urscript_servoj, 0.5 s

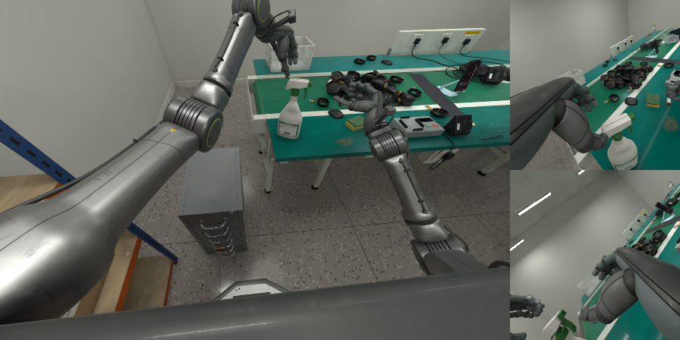R joints 15 37 118 0 -38 117, 718 -389 257, 82 56 -2, 56 -81 19, 70, tips 18 12 148, 25 99 149, 4 100 149, -15 100 145, -33 102 130. L joints 83 -7 49 26 -73 12, 826 -204 311, 3 -37 -93, -87 45 -21, 59, tips 18 -17 148, 25 -94 149, 5 -94 149, -15 -95 145, -32 -97 130. Torso joints 619. Camera 132 -10 583, 63 -6 -77, -9 -100 0
servoj([0.2553, 0.6450, 2.0590, -0.0047, -0.6677, 2.0417]) # right
rq_move(99) # right
set_thumb([0.018, 0.012, 0.148]) # right
set_index([0.025, 0.099, 0.149]) # right
set_middle([0.004, 0.100, 0.149]) # right
set_ring([-0.015, 0.100, 0.145]) # right
set_little([-0.033, 0.102, 0.130]) # right
servoj([1.4471, -0.1252, 0.8546, 0.4531, -1.2769, 0.2130]) # left
rq_move(123) # left
set_thumb([0.018, -0.017, 0.148]) # left
set_index([0.025, -0.094, 0.149]) # left
set_middle([0.005, -0.094, 0.149]) # left
set_ring([-0.015, -0.095, 0.145]) # left
set_little([-0.032, -0.097, 0.130]) # left
set_torso([0.619])

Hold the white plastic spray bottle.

rq_move(98) # right
set_middle([0.005, 0.099, 0.149]) # right
set_ring([-0.015, 0.099, 0.145]) # right
set_little([-0.032, 0.102, 0.130]) # right
servoj([1.3342, -0.2074, 0.8710, 0.3627, -1.1885, 0.2032]) # left
rq_move(152) # left
set_thumb([0.018, -0.023, 0.147]) # left
set_index([0.025, -0.089, 0.149]) # left
set_middle([0.005, -0.090, 0.149]) # left
set_ring([-0.015, -0.090, 0.145]) # left
set_little([-0.033, -0.092, 0.130]) # left
